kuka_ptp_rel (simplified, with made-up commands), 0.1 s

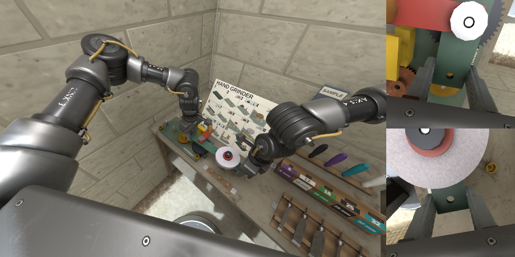R joints 102 22 -109 137 -68 -9 -37, 376 -133 120, 7 11 -99, 86 -51 0, 40. L joints 101 14 -115 97 -65 10 -128, 519 107 100, -2 -4 -100, -86 51 0, 40. Torso joints 777. Base. Camera 128 16 619, 64 14 -76, 21 -98 0

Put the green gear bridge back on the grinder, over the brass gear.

R: PTP_REL {A1 0.01, A2 0.28, A3 0.21, A4 0.55, A5 0.21, A6 -0.89, A7 0.23}
R: GRIP(29.9)
L: PTP_REL {A1 0.76, A2 -0.44, A3 0.05, A4 0.15, A5 -0.89, A6 0.31, A7 0.42}
L: GRIP(0.0)
